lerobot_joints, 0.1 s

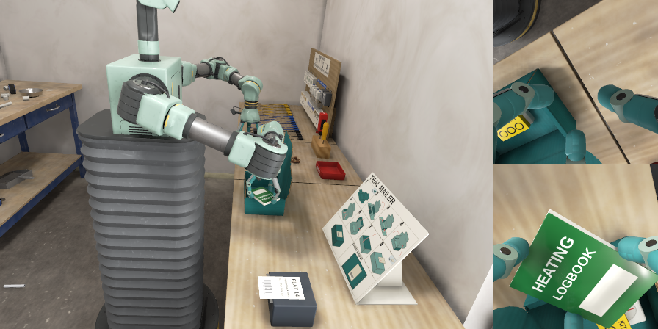R joints 73 18 -93 104 -141 104 109, 429 -29 116, 0 -1 -100, -57 82 0, 81, tips 0 -50 146, 42 22 146, -43 23 146. L joints 86 69 -96 127 -128 100 118, 375 328 199, 0 0 -100, 0 100 0, 42, tips 0 29 147, 25 -14 147, -25 -14 146. Torso joints 464. Base. Camera 294 -1084 721, 5 91 -42, 100 -3 6
{"right_j1.pos": 72.8, "right_j2.pos": 18.3, "right_j3.pos": -92.8, "right_j4.pos": 104.0, "right_j5.pos": -140.9, "right_j6.pos": 104.5, "right_j7.pos": 109.0, "right_grip.pos": 57, "right_thumb_x.pos": 0.0, "right_thumb_y.pos": -49.9, "right_thumb_z.pos": 146.5, "right_index_x.pos": 41.9, "right_index_y.pos": 22.0, "right_index_z.pos": 146.4, "right_middle_x.pos": -43.0, "right_middle_y.pos": 22.6, "right_middle_z.pos": 146.4, "left_j1.pos": 85.8, "left_j2.pos": 68.6, "left_j3.pos": -95.8, "left_j4.pos": 126.6, "left_j5.pos": -128.1, "left_j6.pos": 99.9, "left_j7.pos": 117.7, "left_grip.pos": 29, "left_thumb_x.pos": 0.0, "left_thumb_y.pos": 29.0, "left_thumb_z.pos": 146.5, "left_index_x.pos": 25.1, "left_index_y.pos": -14.4, "left_index_z.pos": 146.6, "left_middle_x.pos": -25.0, "left_middle_y.pos": -14.3, "left_middle_z.pos": 146.2, "t1.pos": 464.0, "forward.pos": 0.0, "left.pos": 0.0, "turn_left.pos": 0.0}

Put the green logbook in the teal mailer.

{"right_j1.pos": 70.1, "right_j2.pos": 8.7, "right_j3.pos": -89.8, "right_j4.pos": 97.8, "right_j5.pos": -145.4, "right_j6.pos": 109.2, "right_j7.pos": 126.6, "right_grip.pos": 47, "right_thumb_x.pos": 0.0, "right_thumb_y.pos": -44.4, "right_thumb_z.pos": 146.0, "right_index_x.pos": 26.9, "right_index_y.pos": 18.0, "right_index_z.pos": 144.4, "right_middle_x.pos": -27.0, "right_middle_y.pos": 18.6, "right_middle_z.pos": 144.4, "left_j1.pos": 85.8, "left_j2.pos": 68.5, "left_j3.pos": -95.8, "left_j4.pos": 126.7, "left_j5.pos": -128.1, "left_j6.pos": 99.9, "left_j7.pos": 117.8, "left_grip.pos": 30, "left_thumb_x.pos": 0.0, "left_thumb_y.pos": 28.7, "left_thumb_z.pos": 146.7, "left_index_x.pos": 24.9, "left_index_y.pos": -14.1, "left_index_z.pos": 146.1, "left_middle_x.pos": -25.3, "left_middle_y.pos": -14.6, "left_middle_z.pos": 146.3, "t1.pos": 464.0, "forward.pos": 0.0, "left.pos": 0.0, "turn_left.pos": 0.0}
